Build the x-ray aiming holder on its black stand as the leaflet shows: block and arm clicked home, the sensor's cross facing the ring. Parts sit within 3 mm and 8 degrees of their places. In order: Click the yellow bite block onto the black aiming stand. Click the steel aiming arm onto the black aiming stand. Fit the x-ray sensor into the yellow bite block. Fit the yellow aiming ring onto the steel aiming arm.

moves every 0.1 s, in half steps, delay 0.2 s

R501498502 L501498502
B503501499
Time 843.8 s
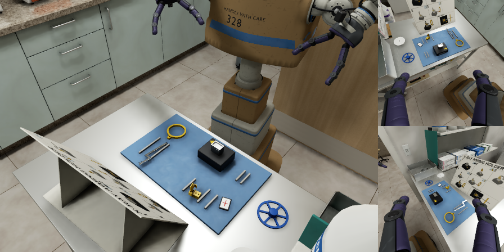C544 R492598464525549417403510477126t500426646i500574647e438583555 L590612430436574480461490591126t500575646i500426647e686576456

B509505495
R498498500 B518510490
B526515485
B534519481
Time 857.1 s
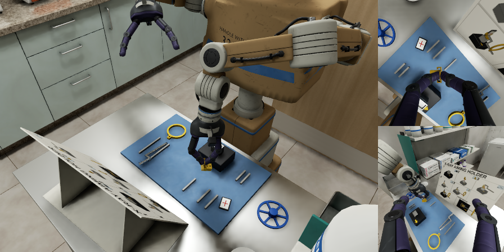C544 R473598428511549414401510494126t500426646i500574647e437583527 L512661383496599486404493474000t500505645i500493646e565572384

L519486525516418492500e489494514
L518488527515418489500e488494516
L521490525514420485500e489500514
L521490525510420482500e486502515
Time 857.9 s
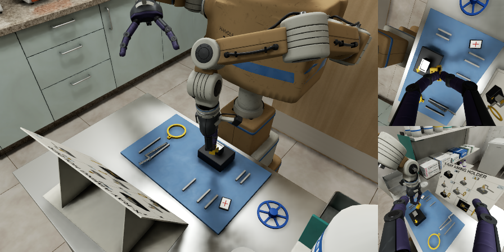C544 R473598428511549414401510494126t500426646i500574647e437583527 L520658395517598513491515402000t500505645i500493646e561570389

L520490527501424469500e483504519
L521490525500424467500e481506520
L519492525498428467500e481510518
L518500521496442472500e485514511
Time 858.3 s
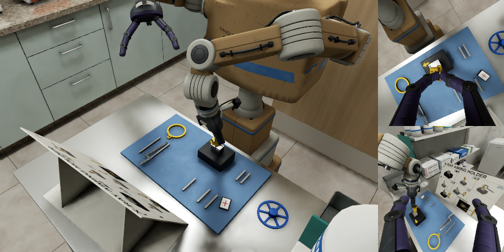C544 R473598428511549414401510494126t500426646i500574647e437583527 L523655401527593526549510413000t500505645i500493646e558571392

L515508516497456479500e488516505
L510520509499474487500e489520502
L507526504499490494500t500475484i500539471
L506516501
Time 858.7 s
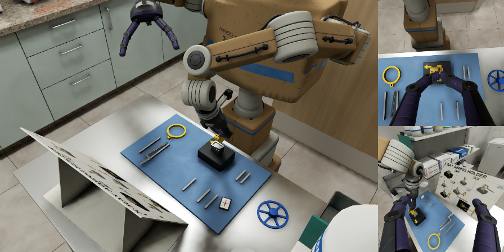C544 R473598428511549414401510494126t500426646i500574647e437583527 L525657404531589534575498434000t500505645i500493646e557573392

L503506503
hold
hold
L506498499497500505500
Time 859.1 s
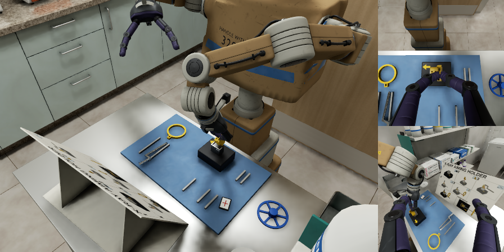C544 R473598428511549414401510494126t500426646i500574647e437583527 L525660405532588534576497435000t500505645i500493646e556575392

L508498500493500511500
L508496502490500514500
L506496501488500516500
L506496501489500514500
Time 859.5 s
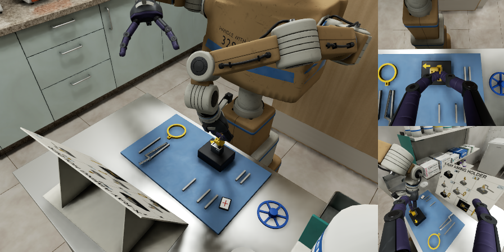C544 R473598428511549414401510494126t500426646i500574647e437583527 L526660404527592530576499435000t500505645i500493646e560574387

L504498501493500511500
L503500503497500505500
L504504501
L504506501
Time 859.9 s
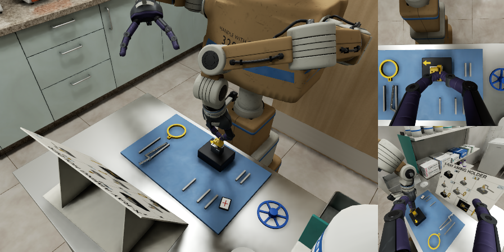C544 R473598428511549414401510494126t500426646i500574647e437583527 L526660404519595524576501435000t500505645i500493646e565573384

L504504501
L502500500
L498498500
L496498501
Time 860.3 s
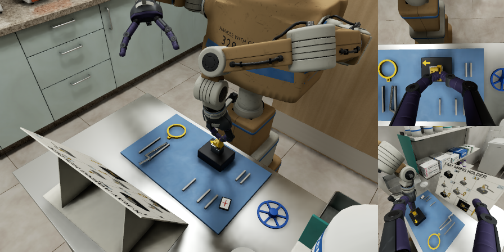C544 R473598428511549414401510494126t500426646i500574647e437583527 L526661404520595524576501435000t500505645i500493646e564574384

L498498501
L502498500499502506500
L506500501498502510500
L508500502497500512500
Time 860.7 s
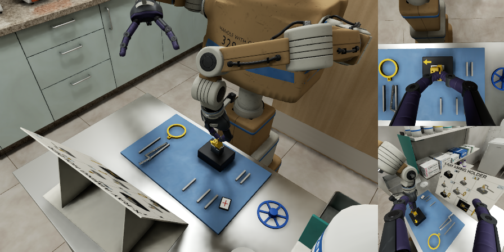C544 R473598428511549414401510494126t500426646i500574647e437583527 L525661404519595524575502434000t500505645i500493646e564574384

L510500502497500512500
L509500504495500513500
L507502504495500513500
L508502502498500510500
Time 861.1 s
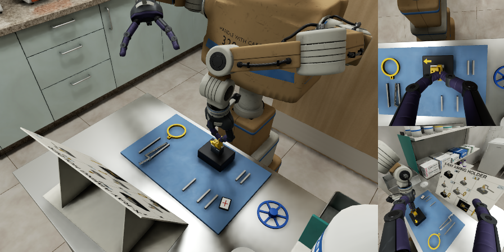C544 R473598428511549414401510494126t500426646i500574647e437583527 L526662405509598520575507434000t500505645i500493646e569573379

L508502502501500506500
L508502502499500504500
L508502500t500476485i500539470
hold
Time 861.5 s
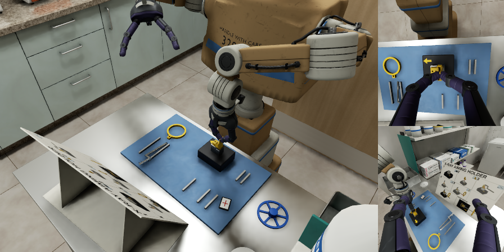C544 R473598428511549414401510494126t500426646i500574647e437583527 L527663405505598519574509434000t500505645i500493646e573574377

hold
hold
L503504503
L503508503500500502500
L501512502
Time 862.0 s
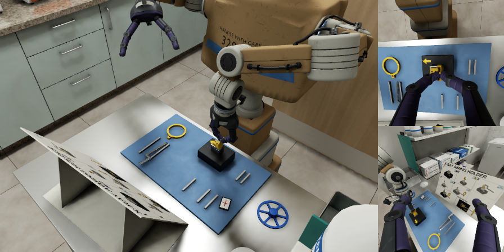C544 R473598428511549414401510494126t500426646i500574647e437583527 L527663405505598519575509434000t500505645i500493646e573574376

L501516504
L501520504498500500500
L501520502t500474483i500537473
L501520502
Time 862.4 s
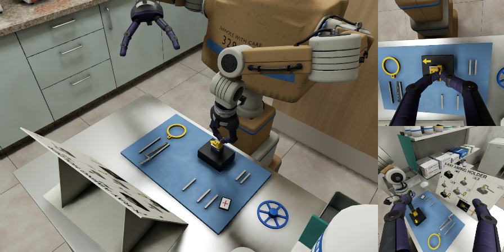C544 R474598428511549414401510494126t500426646i500574647e437583527 L527664405504598519574510434000t500505644i500493645e573575376

hold
L501512502
L504504501
L504498501
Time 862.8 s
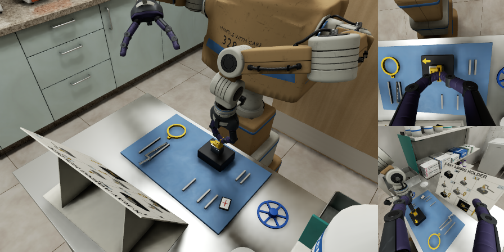C544 R474598428511549414401510494126t500426646i500574647e436583527 L527664405504598518574509434000t500504644i500493645e573575376

L504494501
L504492501
L504490501
hold
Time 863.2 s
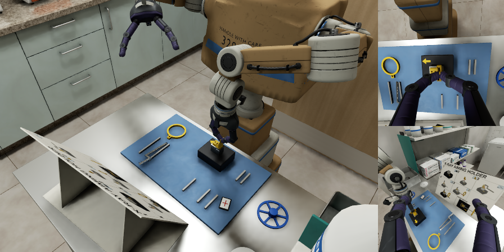C544 R473598428511549414401510494126t500426646i500574647e437583527 L527663405504598518574509434000t500504644i500492646e573574376

hold
Lt500480489i500531481
Lt500493497i500511495
Lt500501500i500499500
Lt500503500i500497500
Lt500505499i500496499
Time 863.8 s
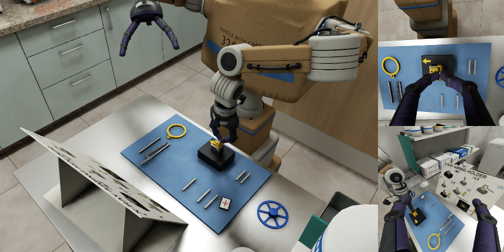C544 R473598428511549414401510494126t500426646i500574647e437583527 L527663405504598518574509434000t500505645i500491646e573574376

Lt500510500i500493500
hold
Lt500506501
L502496500i500499500
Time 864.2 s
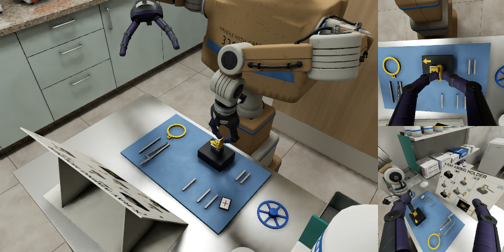C544 R473598428511549414401510494126t500426646i500574647e437583527 L527662405504598518574509434013t500514645i500485646e573574376

L502484499t500501501
L503468497
L503454495
L503448495
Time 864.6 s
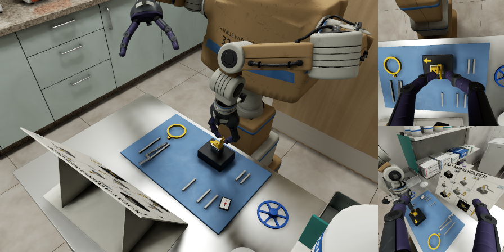C544 R473598428511549414401510494126t500426646i500574647e437583527 L527659405504598518574509434017t500517646i500484646e574572377

L501450494
L501460494
L502476499
hold
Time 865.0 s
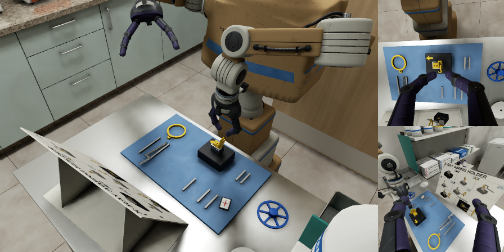C544 R473598428511549414401510494126t500426646i500574647e437583527 L527650403504598518574509434017t500517646i500484646e576566378

hold
hold
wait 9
R502506499502508490500t500512500i500488500 L509496488497494503500e514494495
R501516494507516479500 L519492474492486508500e532492485
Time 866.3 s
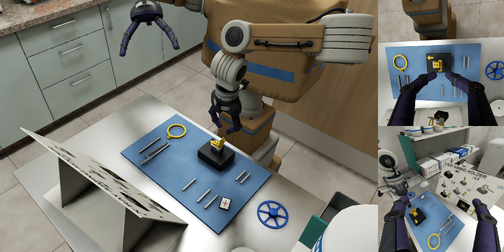C544 R473598428511549414401510494126t500426646i500574647e437583527 L527649403504598518574509434017t500517646i500484646e576566378

R502526490512526466500t500511500i500489500 L529490456487476513500e555492474
R503536488515536452500t500507499i500490499 L537488439484468517500
R501544488515544444500t500506500i500489500 L544486426482462523500
R497550487516550440500t500506500i500489500 L548482421479456526500
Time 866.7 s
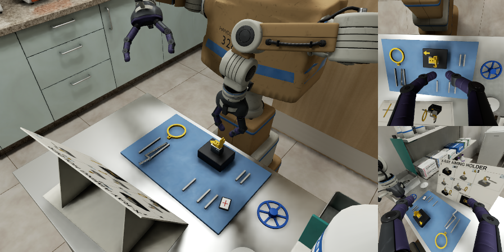C544 R473603427508553416405529509107t500438646i500561647e437583523 L530648396495599511582510444017t500517646i500484646e588564374

R497550487516554440500t500506500i500488500e503498470 L550484417481456528500
R497550487516556440500t500507500i500489497e505492470 L550484417483456529500
R499550487514556442500t500507500i500489493e506498466 L550484419486458532500
R497552487514558442500t500508500i500488486e508494465 L548484417488458534500
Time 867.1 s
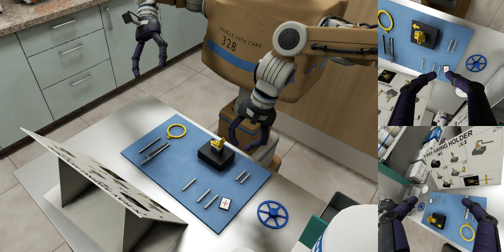C544 R472614424503561421436562545086t500446646i500548647e437584517 L540645378475597493593521469017t500517646i500484646e610566368

R497552487513560444500t500508498i500488487e508494465 L548486417489458537500
R497548487511560447500t500508494i500489490e509500461 L546486420489460537500
R497548487508562448500t500508491i500490495e508498465 L542486428492466533500
R496550489508564448500t500510488i500491498e511500462 L535488438495472530500
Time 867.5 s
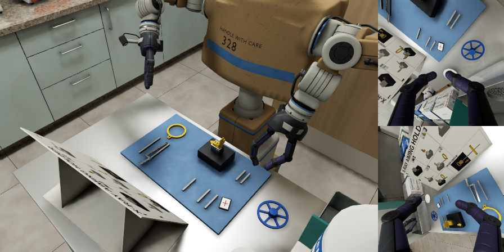C544 R471626420498569428492572569060t500456645i500532633e439583510 L550642359457586474590544496017t500517646i500484646e635576368

R495552488508568448500t500511489i500489500e513508456 L525490455496478524500
R495552488508566450500t500509492i500495500e514504460 L517492473496486516500
R495550488505568454500t500507496i500495500e513504462 L507494489
R495550488504570456500t500505499i500497500e514514458
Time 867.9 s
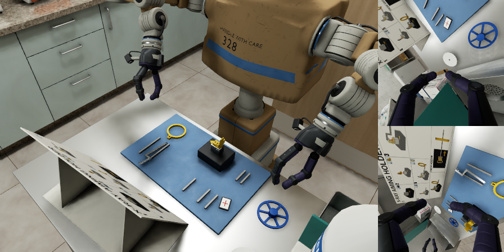C544 R470639417492576436557556560034t500470631i500520631e441583502 L557640346446575462578562511017t500517646i500484646e648585371

R495550488502570457500t500505500e516516457 L499496504
R496552489502572457500t500509500e517510461 L501498504500500502500
R496548489501572461500t500506500e520512459
R496548489501572463500t500504500e520524459
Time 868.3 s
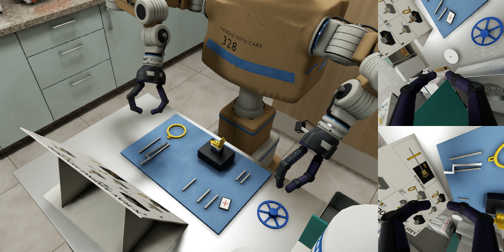C544 R468649414487581443591533526026t500475630i500517631e445586493 L557639345446574461577562511017t500517646i500484646e649586372

R497552487499574463500t500503500e522520460
R495552488498576465500t500501499i500495498e523522462
R495550488495576468500t500502500i500499500e524530458
R495550488494574472500i500501500e528526461
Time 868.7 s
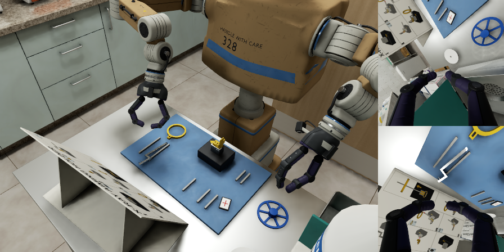C544 R467662410481587454594503467018t500482630i500516630e450590484 L557639346445574461577563511017t500517646i500484646e649586372

R495546488495564476500i500502501e527520465
R495544488496548481500e521522470
R495538486498530489500e517526479 Le494496499
R495528488e511526486
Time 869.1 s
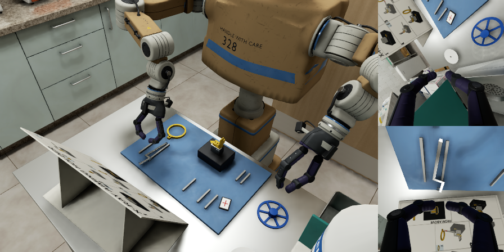C544 R466674407477590462568486428018t500482630i500517631e455595478 L557640346445574461577563511017t500517646i500484646e649587372

R497514495498502500500e505514495
Re502506499
hold
hold
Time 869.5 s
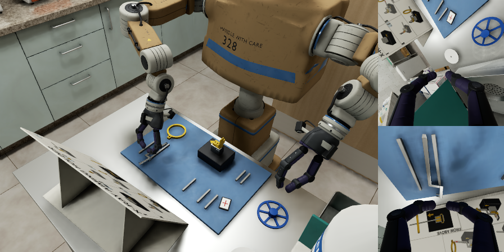C544 R465678405477590463564485425018t500482630i500517631e457598476 L557640346445574461577563511017t500517646i500484646e649586372

hold
hold
R501496504 L499496504
R501494506 L497496505
hold
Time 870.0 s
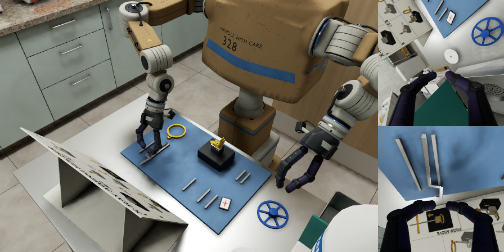C544 R465678405477590462564485425018t500482630i500517631e456598476 L557640346445574461577563511017t500517646i500484646e649586372

hold
hold
R499506498495500497500t500501500i500499500
R497516493490500491500
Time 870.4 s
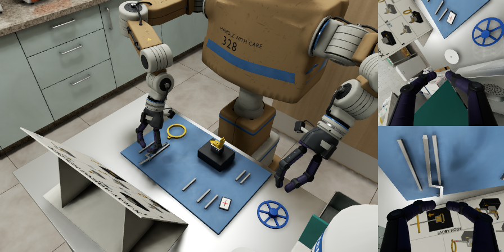C544 R465678406477590462564485425018t500482630i500517631e456598476 L557639346445574461577563511017t500517646i500484646e648586371

R494524490482498488500
R493528488479498485500
R494528490482500488500
R497524495487500493500
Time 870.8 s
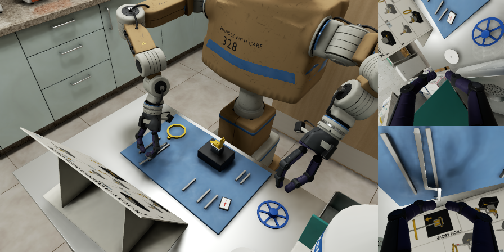C544 R464684403486586452562470428016t500483630i500516631e452604482 L557639346445574461577563511017t500517646i500484646e648586371

R500520500 L501496502
R500514502
R500508502
hold
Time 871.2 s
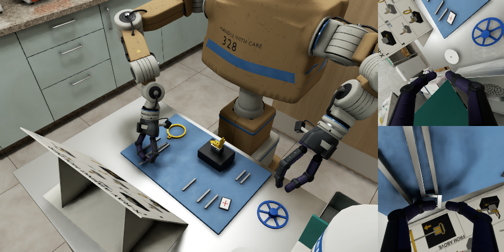C544 R464688402487585448562466429015t500484630i500516631e450609484 L557639346445574461577563511017t500517646i500484646e649586372

hold
Rt500504501i500495500
hold
Ri500495500
Rt500504500i500495500
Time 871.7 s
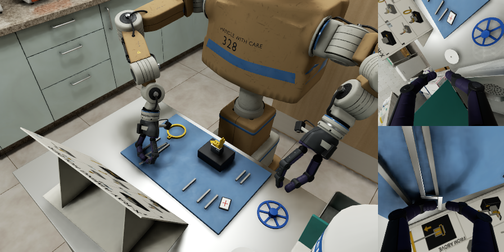C544 R464688402487585449562466429011t500486630i500514631e450609484 L557639346445574461577563511017t500517646i500484646e648586371

Ri500495500
Rt500499500i500499500
Rt500502497i500495496
Rt500505495i500490493
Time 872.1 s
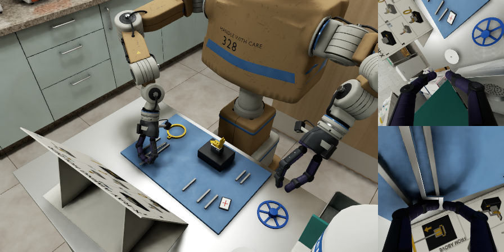C544 R464688402487585448562466429004t500489631i500510632e450609484 L557639346445574461577563511017t500517646i500484646e649586372

R501496504t500508494i500487491
R501490504i500488493
R500480502t500508496i500487493
R501474504
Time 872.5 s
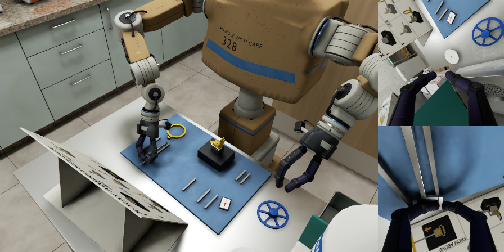C544 R464688402487585448562466429003t500489629i500509630e450609485 L557639346445574461577563511017t500517646i500484646e649586372

R504470511t500509495
R506456520i500487492
R507444524
R507448522e492468508
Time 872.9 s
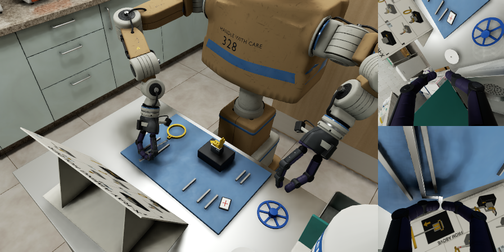C544 R465683403487585448562466429002t500489630i500508630e449605486 L557639346445574461577563511017t500517646i500484646e649586372

R506462518e495474505
R504478511e498486501
R501492506e500492498
Re500498498
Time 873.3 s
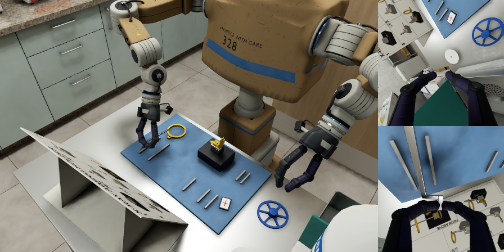C544 R466673407487584448562466429002t500489630i500508631e447600488 L557639346445574461577563511017t500517646i500484646e649586372

hold
hold
R509500498503490503500
R519502490505476505500
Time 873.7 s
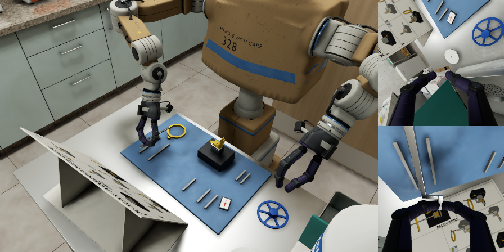C544 R466673407487585448562466429002t500489630i500508631e447599488 L557639346445574461577563511017t500517646i500484646e649586372

R531504481508460510500
R539508474511448515500
R547510468510436519500
R553510467508428518500
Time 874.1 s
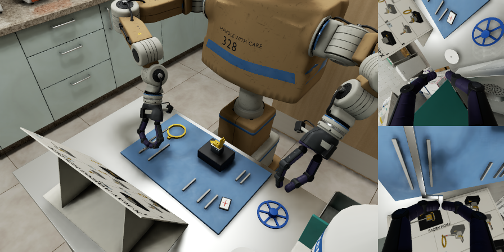C544 R471674403494587450578473443002t500489630i500508631e451599483 L557639346445574461577563511017t500517646i500484646e649586372

R555510466506426518500e541490456
R555512466504424517500e548488454
R553512465502426517500
R553510465501426515500
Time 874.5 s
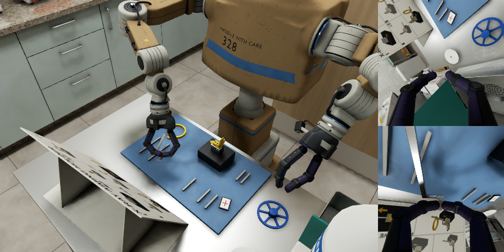C544 R483678396506589456599488490002t500490630i500508631e459597473 L557639346445574461577563511017t500517646i500484646e648586372

R548510470497434512500
R539510474496444509500
R524522485497464505500
R514532495497482503500
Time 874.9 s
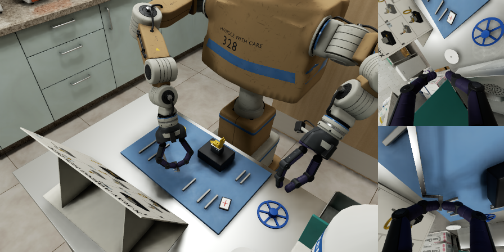C544 R494681388519591462592498540002t500490630i500508631e470597465 L557639346445574461577563511017t500517646i500484646e648586371

R504534501t500507496i500488493
R499528504t500506496i500490493
R501520504500500500500t500504498i500494496
R501514504t500503498i500495497
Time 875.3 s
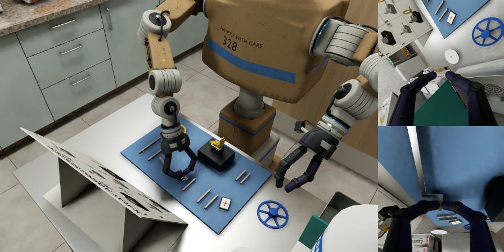C544 R496688387522591464586500551002t500489630i500508631e474602463 L557639346445574461577563511017t500517646i500484646e648585371

R499506504t500501499i500498499
R499502504t500499500i500501500
Rt500496500i500503500
Rt500494501i500505501
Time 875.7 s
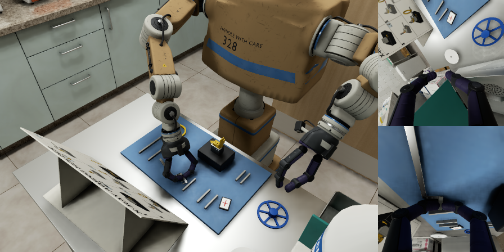C544 R497690386522591464586500552003t500489629i500509630e475604463 L557639346445574461577563511017t500517646i500484646e648586371

Rt500491502i500510501
Rt500491502i500510501
Rt500492502i500510501
Ri500507501
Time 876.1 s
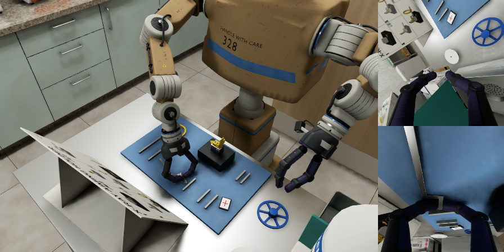C544 R497691386522591464586500552012t500484629i500513630e475604463 L557639346445574461577563511017t500517646i500484646e648586371

hold
R499498506t500500502i500504501
R499492506t500505500i500497499
R499482504t500509497i500490496
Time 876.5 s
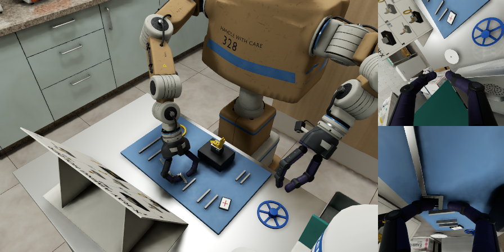C544 R497690386522591464586500552024t500480630i500520630e475604463 L557639346445574461577563511017t500517646i500484646e648586371

R499470504t500511495i500484493
R501464504
R503466505t500495503i500504504
R501472504t500492504i500509506
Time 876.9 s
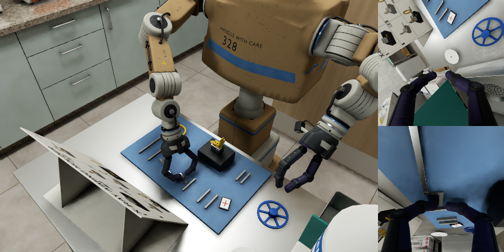C544 R496686386522591464586500551004t500489627i500510626e473600464 L557639346445574461577563511017t500517646i500484646e648586371

R501482504
hold
R499496504
hold
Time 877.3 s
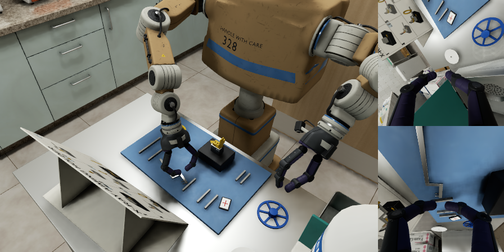C544 R497682387522591464586500551017t500483630i500516630e473598464 L557639346445574461577563511017t500517646i500484646e648586371

R499496506t500499500i500501500
R490490516501500502500
R479484530503500505500
R465476545504500507500
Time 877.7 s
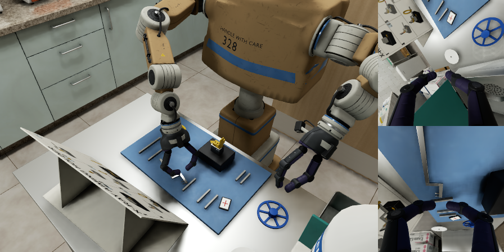C544 R496681388521591464586500551019t500482630i500517631e472597464 L557639346445574461577563511017t500517646i500484646e648586371

R454472555506500508500e467462527
R457480550508500508500
R467492533507500506500
R483508512
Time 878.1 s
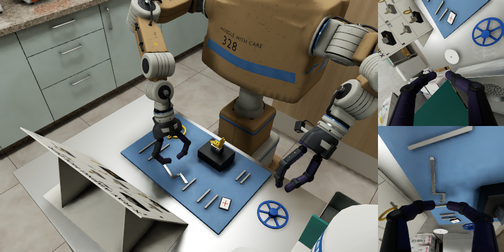C544 R487677397516593468586503551019t500482630i500518631e464590470 L557639346445574461577563511017t500517646i500484646e648586371

R492520498
R499516496
R500504500500500502500
hold
